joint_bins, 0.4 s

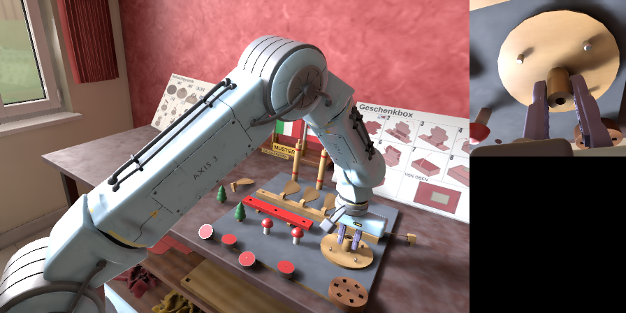R joints 28 46 8 90 -22 52 -31, 588 -222 42, 1 0 -100, 2 -100 0, 21. Torso joints 451. Base. Camera -16 -336 500, 74 54 -41, 60 -80 3

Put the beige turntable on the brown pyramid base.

128 121 129 126 126 139 123 0 128 128 128 128
